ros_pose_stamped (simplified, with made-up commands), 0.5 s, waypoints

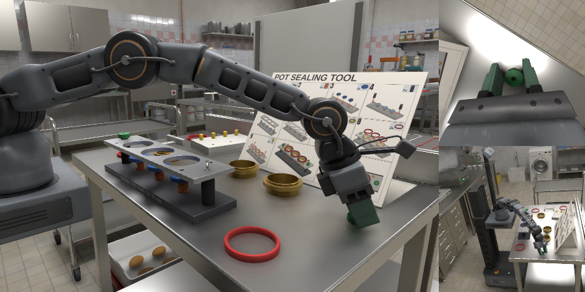R 530 -527 21, 27 -33 -90, -76 -64 0, 37. Base. Camera 24 -754 273, 60 76 -24, 78 -62 -1
pose: {position: {x: 0.5299, y: -0.5274, z: 0.0213}, orientation: {x: 0.885, y: -0.411, z: 0.199, w: 0.095}}
gripper: {position: 0.0365}
base: {forward: 0.0000, left: 0.0000, turn_left: 0.000}

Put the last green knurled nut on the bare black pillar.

pose: {position: {x: 0.5289, y: -0.5265, z: 0.0322}, orientation: {x: 0.885, y: -0.411, z: 0.199, w: 0.095}}
gripper: {position: 0.0220}
